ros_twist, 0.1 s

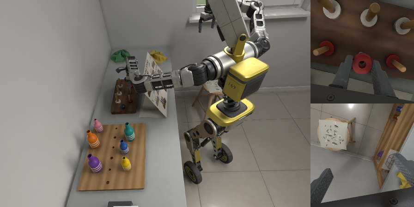R 498 -239 362, 0 0 -100, 0 100 0, 110. L 519 428 117, 10 17 -98, 86 -50 0, 33. Base. Camera -495 751 1003, 61 -32 -73, -51 -86 -5

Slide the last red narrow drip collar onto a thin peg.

right_twist: {linear: {x: 0.000, y: 0.000, z: 0.000}, angular: {x: 0.00, y: 0.00, z: 0.00}}
right_gripper: {position: 0.110}
left_twist: {linear: {x: 0.000, y: -0.007, z: -0.037}, angular: {x: 0.03, y: -0.03, z: 0.00}}
left_gripper: {position: 0.023}
cmd_vel: {linear: {x: 0.000, y: 0.000}, angular: {z: 0.00}}
